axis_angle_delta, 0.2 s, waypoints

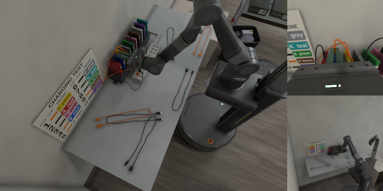R 702 243 198, 100 3 -5, 3 -100 0, 6. Base. Camera 289 785 991, 20 -41 -89, -90 -44 0

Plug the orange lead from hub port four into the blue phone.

position: 0.0 0.0 -0.1; gripper: 0.0
base: 0.0 0.0 0.0
